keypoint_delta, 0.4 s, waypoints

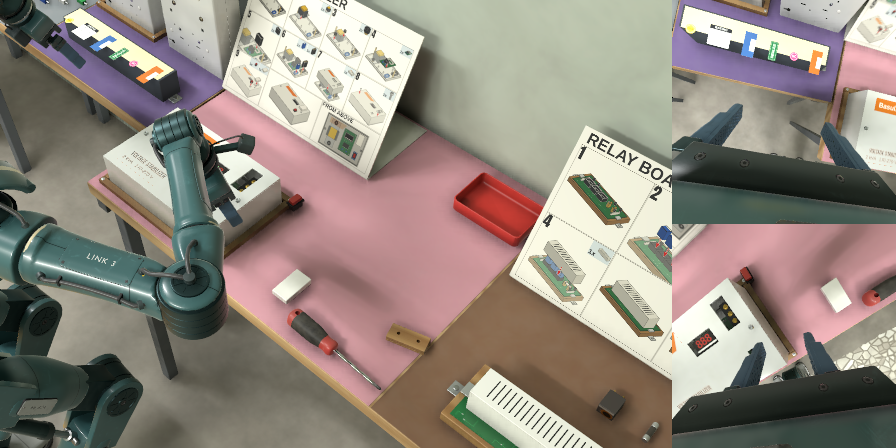R -186 1078 965, 26 96 14, 44 1 -90, 54. L -542 1031 1338, 30 90 31, 74 -1 -67, 110. Base. Camera 1214, 0 76 65, 100 0 0

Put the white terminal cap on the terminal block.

R576543376481490523527488557 L500500500500500501500500500 B500500500
